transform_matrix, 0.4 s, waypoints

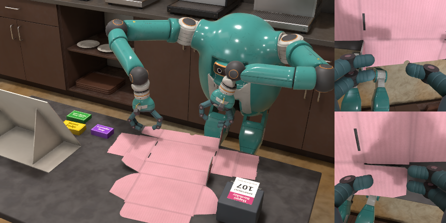R 490 -214 32, -3 13 -99, 20 -97 -13, 44, tips 0 -31 130, 12 30 131, -12 30 131. L 440 44 107, 6 -29 -96, 18 -94 29, 40, tips 0 29 130, 12 -28 130, -12 -28 131. Base. Camera 1756 504 910, -79 -39 -48, -45 89 1
right matrix: 0.980 0.196 -0.026 0.490 0.198 -0.972 0.125 -0.214 -0.001 -0.128 -0.992 0.032; gripper: 0.044; thumb: 0.000 -0.031 0.130; index: 0.012 0.030 0.131; middle: -0.012 0.030 0.131
left matrix: 0.981 0.181 0.062 0.440 0.191 -0.939 -0.285 0.044 0.007 0.292 -0.956 0.107; gripper: 0.040; thumb: 0.000 0.029 0.130; index: 0.012 -0.028 0.130; middle: -0.012 -0.028 0.131
base: 0.000 0.000 0.000

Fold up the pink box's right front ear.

right matrix: 0.980 0.196 -0.031 0.473 0.199 -0.972 0.122 -0.226 -0.006 -0.126 -0.992 0.005; gripper: 0.045; middle: -0.012 0.029 0.131
left matrix: 0.982 0.189 0.022 0.502 0.190 -0.976 -0.101 0.050 0.002 0.103 -0.995 0.082; gripper: 0.045; thumb: 0.000 0.032 0.129; index: 0.012 -0.031 0.130; middle: -0.012 -0.030 0.130
